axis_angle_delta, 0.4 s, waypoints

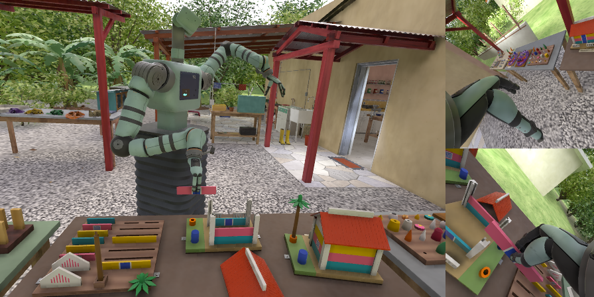R 303 -326 886, -1 0 -100, 50 -87 0, 2, tips 13 33 104, 18 47 105, 3 47 105. L 434 354 1231, 0 0 -100, -100 0 0, 81, tips 13 10 103, 18 -89 104, 3 -90 105. Base. Camera 679 -1042 1280, -35 90 -27, 92 38 6

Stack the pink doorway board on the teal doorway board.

right position: 9.9 5.7 0.4; rotation: -0.06 -0.91 0.41 0.2; gripper: 0.0; thumb: 0.1 1.1 -0.4; index: 0.0 -0.6 -0.3; middle: 0.1 -0.5 -0.2
left position: 0.1 0.0 0.0; rotation: -0.95 0.24 -0.18 0.1
base: 0.0 0.0 0.0
